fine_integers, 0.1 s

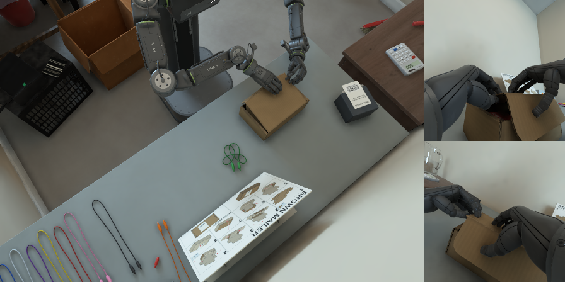R 541 77 879, 34 41 -85, 89 16 43, 53, tips 14 10 105, 18 73 106, 4 77 105, -10 78 102, -23 77 91. L 559 135 888, 32 -91 -25, -68 -3 -73, 0, tips 5 -33 103, 19 -39 102, 3 -48 105, -12 -54 102, -23 -44 91. Base. Camera 908 -492 1939, -27 20 -94, 56 83 1
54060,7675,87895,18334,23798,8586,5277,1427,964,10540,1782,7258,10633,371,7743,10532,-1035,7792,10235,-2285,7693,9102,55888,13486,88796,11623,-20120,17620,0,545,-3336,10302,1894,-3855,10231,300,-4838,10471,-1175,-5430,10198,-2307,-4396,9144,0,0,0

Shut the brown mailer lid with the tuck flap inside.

54736,7607,88616,18335,23768,8596,5266,1317,910,10531,1782,7558,10560,371,7341,10527,-1044,7529,10276,-2292,7480,9213,56123,13493,89901,11665,-20090,17546,1,2593,-7021,7782,1640,-3106,9829,382,-3828,10036,-1070,-4895,10020,-2318,-4379,9143,-4,6,0
